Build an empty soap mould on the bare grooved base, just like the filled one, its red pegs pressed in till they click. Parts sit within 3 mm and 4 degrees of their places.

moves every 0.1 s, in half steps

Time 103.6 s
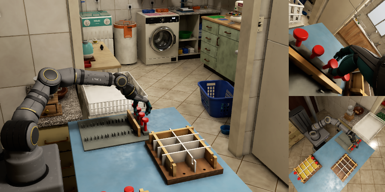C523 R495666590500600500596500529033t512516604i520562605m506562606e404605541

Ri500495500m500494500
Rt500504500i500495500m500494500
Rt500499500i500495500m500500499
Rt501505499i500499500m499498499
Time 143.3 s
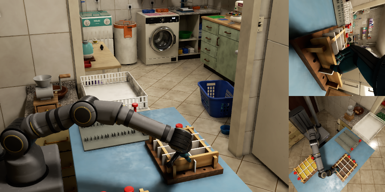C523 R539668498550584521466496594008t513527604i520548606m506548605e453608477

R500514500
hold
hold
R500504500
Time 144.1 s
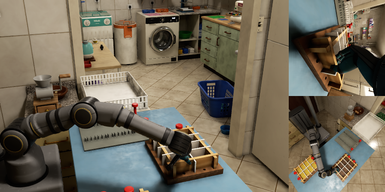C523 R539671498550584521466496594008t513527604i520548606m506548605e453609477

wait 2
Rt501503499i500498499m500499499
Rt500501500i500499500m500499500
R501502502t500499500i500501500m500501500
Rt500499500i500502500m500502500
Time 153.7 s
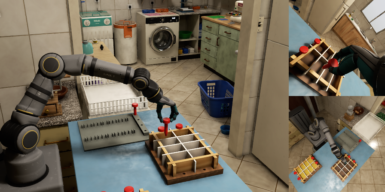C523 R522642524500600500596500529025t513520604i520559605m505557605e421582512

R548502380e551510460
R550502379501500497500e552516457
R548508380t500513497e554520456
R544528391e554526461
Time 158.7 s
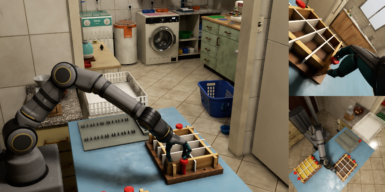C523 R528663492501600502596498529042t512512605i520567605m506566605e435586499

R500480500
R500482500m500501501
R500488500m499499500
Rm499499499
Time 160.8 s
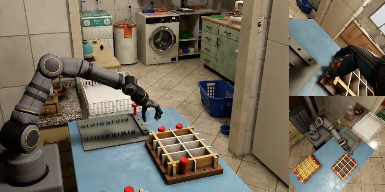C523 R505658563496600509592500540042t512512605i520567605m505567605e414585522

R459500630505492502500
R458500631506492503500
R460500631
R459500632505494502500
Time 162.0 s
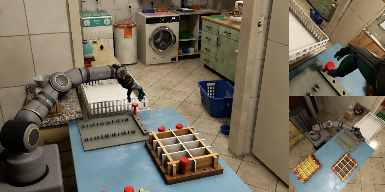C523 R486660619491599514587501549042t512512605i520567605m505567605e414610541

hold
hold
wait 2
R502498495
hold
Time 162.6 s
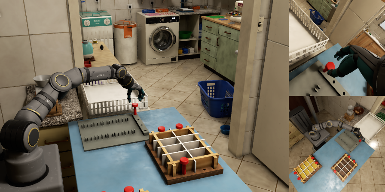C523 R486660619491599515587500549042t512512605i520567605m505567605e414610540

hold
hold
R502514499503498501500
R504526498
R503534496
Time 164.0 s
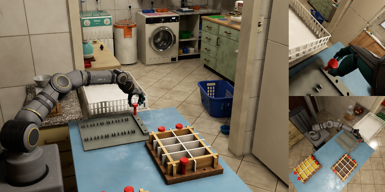C523 R486666619491598516587500550035t512515605i520563605m505563605e414611541

Rt500505500i500495500m500495500
Rt500505500i500495500m500495500
Ri500495500m500495500
Rt501500500i499500500m500495500
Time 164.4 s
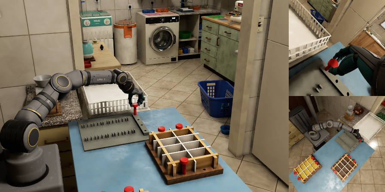C523 R486666619491598516587500550027t512518605i520559606m505558605e414611541

Rt500502500i500499500m501500500
Rt501508498i500497499m500499499
Rt501513497i500494499m500497499
R499490498
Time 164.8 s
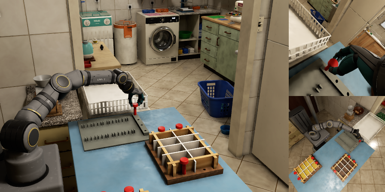C523 R486666619491598516587500550026t513520604i521559605m505558605e414611541

R501476497m500495499
R501448497i499493498m500495498
R501418497t500510498
R510398484500502500500m500495498
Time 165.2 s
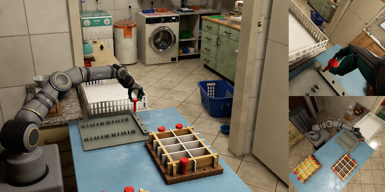C523 R486657618491598516587500550025t513520604i521558605m505558605e414609540

R524396456500506500500i499494499
R542414424501512502500t501512498
R554440397500518500500t501512497e493446474
R563468383500522500500e491454473
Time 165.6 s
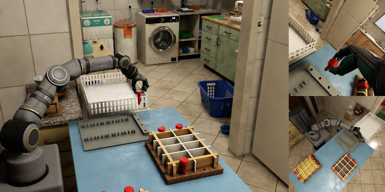C523 R493643606492598517590500543025t512520604i521558605m505558605e414601535

R567486377500524500500t502513497i499493498m500494498e496462475
R568494376500524500500t502514497i499492498e504466473
R569498373498524501500e509472475
R569500373498524501500
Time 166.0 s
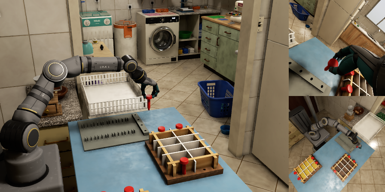C523 R505642585494598518595500530025t513520605i521558605m506558605e414594531

R569500373498526501500
R569500373499526498500
R567500374499526498500
R568500376499524498500
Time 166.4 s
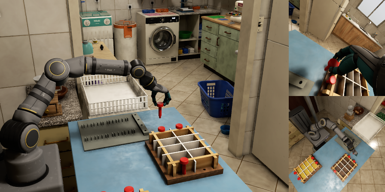C523 R518642564497598518599500515025t513520605i521558605m506558605e418591526

R568500376498524501500
R568500376498526501500e543510478
R567500374500526500500e544514477
R568500376499526498500e548518475
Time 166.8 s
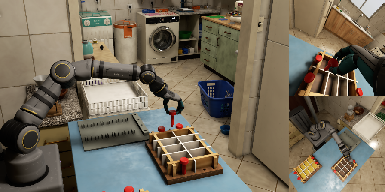C523 R530643543500598518600500500025t513520605i521558605m506558605e425592522

R568498376499524498500e551520469
R567500374500524500500e557524466
R567500374500526500500
R567500374500526500500
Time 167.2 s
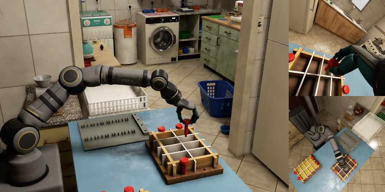C523 R542643522502598518599500485025t513520605i521558605m506558605e435596517

R568502376499526498500
R567512382499524498500
R561532389499524498500
R548554414499520498500
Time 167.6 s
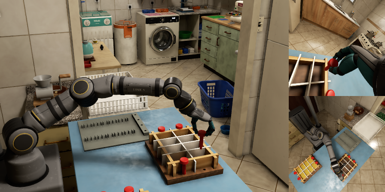C523 R553646503505599516596500471025t513520605i521558605m506558605e446604507

R529568447
R511560478
R502536495
R500514500
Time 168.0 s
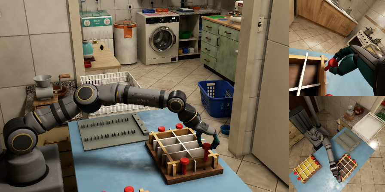C523 R556655498506599516595499468025t513520605i521558605m506558605e449609504

hold
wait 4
R498498501
hold
hold
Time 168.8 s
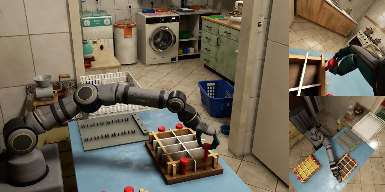C523 R556655498506599516595499468025t513520605i521558605m506558605e449609505

hold
R496510497503500501500
R493522495504500500500
R493534495
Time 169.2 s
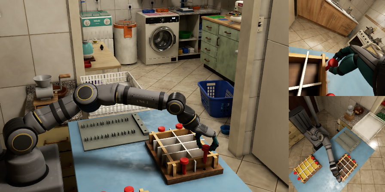C523 R555657498506598518595500468025t513520605i521558605m506558605e449608505

R496536497
R499530498
R500524500
R500518500
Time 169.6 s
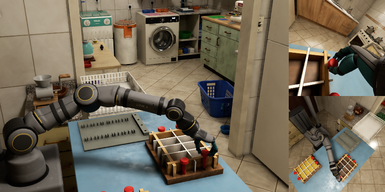C523 R555663498506598518595500468025t513520605i521558605m506558605e449609505

R500516500t503514496
R500516500
R499514498
R499512498
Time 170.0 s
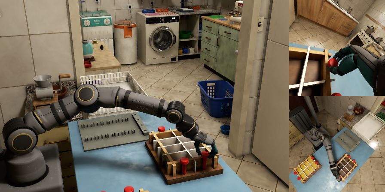C523 R555665498507598518595499468025t514520604i521558605m506557605e449610506

hold
hold
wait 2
R500502500t500507499i499496499m500497499
R500498500t501500500i500499500m500499500
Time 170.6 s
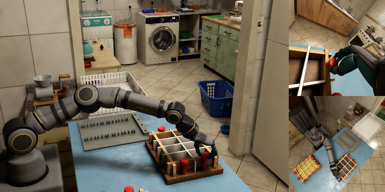C523 R555665498507598518595500468026t514520604i521559605m506557605e449610506

R500490500t500499500i500501500m500501500
R498482501t500499500i500502500m500502500
R496474502t500499500i500503500m500503500e496494505
R490472507t500498500i500503500m500503500e492490511
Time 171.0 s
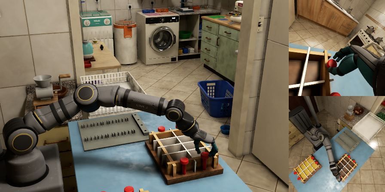C523 R555662498506598518595500468030t514518605i521561605m506560605e449609506

R477480517t500494500i500506500m500506500
R466490525t499495500i499505500m500506500
R469502523t499496500
R482514514
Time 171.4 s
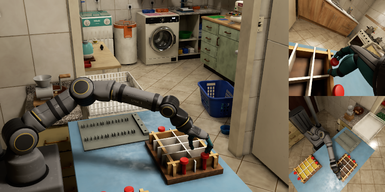C523 R550661502507598518595500468040t513513605i520566605m506566605e445605510

R495528503
R499536498
R500534500501500502500m500502501
R500528500m499504503
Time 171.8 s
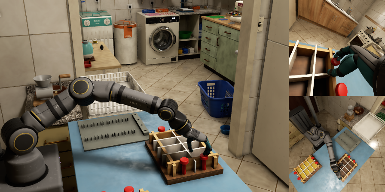C523 R549664502508598518595498468040t513512605i520566605m506563603e444605511

R500510500m499505503
R498496501m499506504
R500488500
R502482499m500506503
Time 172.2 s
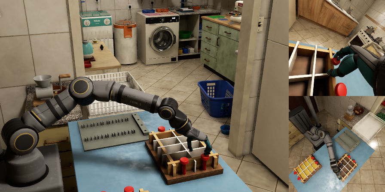C523 R549663502507598518595500468042t513512605i520567605m505568606e444605511

R502484499
Rm500499500
Rm500497499
hold
hold
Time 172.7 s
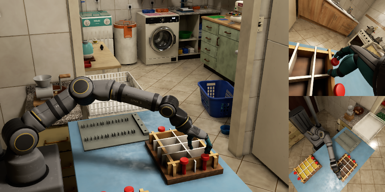C523 R550661502506598518595500468042t513512605i520567605m505568606e444604511

R499462498t500495500i500505500m500504499
R499424498
R494386497t500496500i500504500
R481380494e479464495
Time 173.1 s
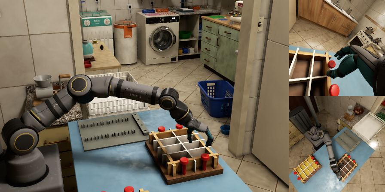C523 R549651502506598518595500468050t513508605i520571605m505571605e443601509

R453396484
R425424478
R415458475
R421482478
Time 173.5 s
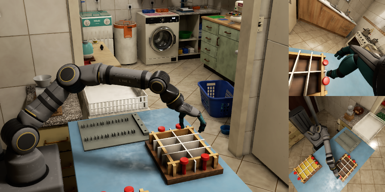C523 R539636499507598518595500468051t513508605i520571605m505572605e433590511

R449498484
hold
hold
hold
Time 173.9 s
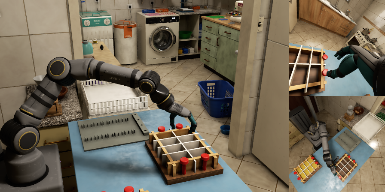C523 R533636497506598518595500468051t513508605i520571605m505572605e428586511

hold
hold
hold
hold
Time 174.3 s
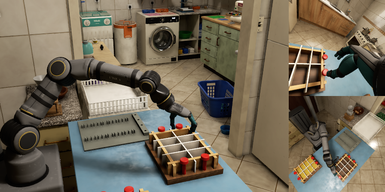C523 R533636497506598518595500468051t513508605i520571605m505572605e428586511

hold
hold
hold
hold
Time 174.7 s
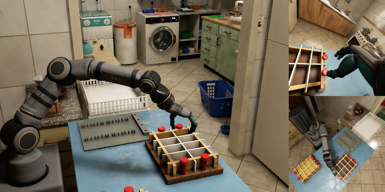C523 R533636497506598518595500468051t513508605i520571605m505572605e428586511

done
